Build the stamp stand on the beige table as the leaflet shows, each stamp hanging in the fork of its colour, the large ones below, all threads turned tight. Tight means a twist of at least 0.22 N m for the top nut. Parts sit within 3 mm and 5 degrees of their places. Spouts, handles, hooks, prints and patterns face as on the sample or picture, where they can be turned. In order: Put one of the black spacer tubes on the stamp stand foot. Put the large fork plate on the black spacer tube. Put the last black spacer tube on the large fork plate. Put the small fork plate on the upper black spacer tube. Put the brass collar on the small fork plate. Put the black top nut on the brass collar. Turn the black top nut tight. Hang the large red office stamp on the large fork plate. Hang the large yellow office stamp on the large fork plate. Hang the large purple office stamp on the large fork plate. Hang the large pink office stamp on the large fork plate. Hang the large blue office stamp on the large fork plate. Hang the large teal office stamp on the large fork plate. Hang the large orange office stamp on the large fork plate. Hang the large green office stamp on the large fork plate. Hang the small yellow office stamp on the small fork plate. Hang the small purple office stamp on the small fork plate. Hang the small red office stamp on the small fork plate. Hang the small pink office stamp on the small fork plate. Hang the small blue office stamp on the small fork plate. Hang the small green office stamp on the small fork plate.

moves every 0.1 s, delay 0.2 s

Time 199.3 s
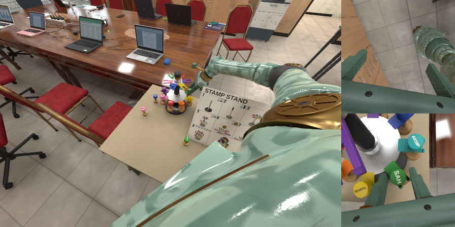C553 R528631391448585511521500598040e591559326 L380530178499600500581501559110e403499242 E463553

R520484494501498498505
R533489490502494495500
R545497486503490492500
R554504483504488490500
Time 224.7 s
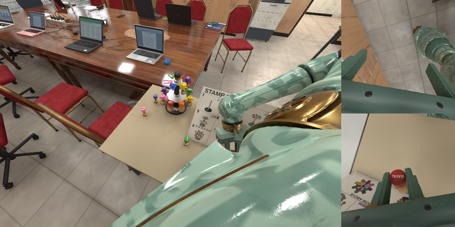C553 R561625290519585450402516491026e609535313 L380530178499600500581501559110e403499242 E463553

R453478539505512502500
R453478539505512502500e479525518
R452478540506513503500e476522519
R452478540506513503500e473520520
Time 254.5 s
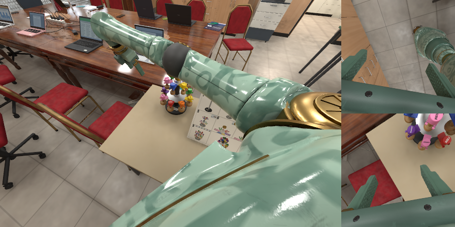C553 R456589381523594525574499433080e505545329 L380530178499600500581501559110e403499243 E463553

hold
hold
hold
hold
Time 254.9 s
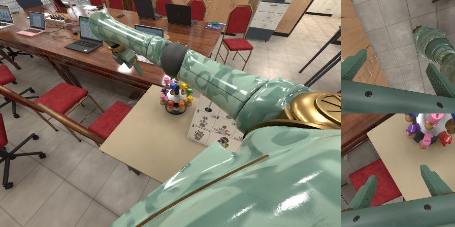C553 R456589381523594525574500433080e504545329 L380530178499600500581501559110e403499242 E463553

hold
hold
hold
hold
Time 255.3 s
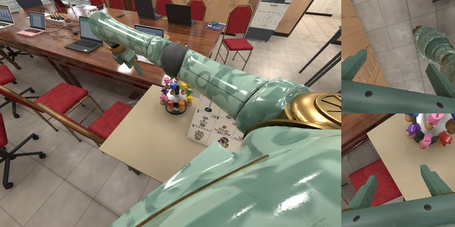C553 R456589381523594525574500433080e504545329 L380530178499600500581501559110e403499242 E463553

hold
hold
hold
hold
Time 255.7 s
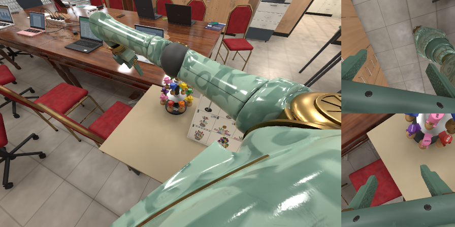C553 R456589381523594525574500433080e504545329 L380530178499600500581501559110e403499242 E463553

done
